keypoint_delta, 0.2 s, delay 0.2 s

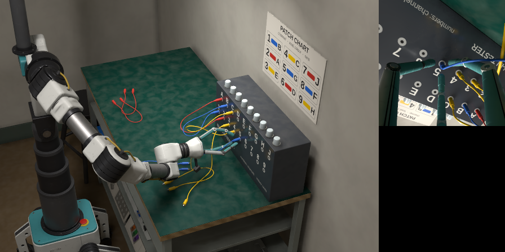R 170 1373 1770, 90 11 41, -42 2 91, 31, tips 0 -22 200, 19 11 199, -19 10 200. Base. Camera 1489, 0 59 81, 100 0 0

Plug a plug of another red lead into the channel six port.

R500496501497506503501505495t500501500i499498501m502500500 B500500500
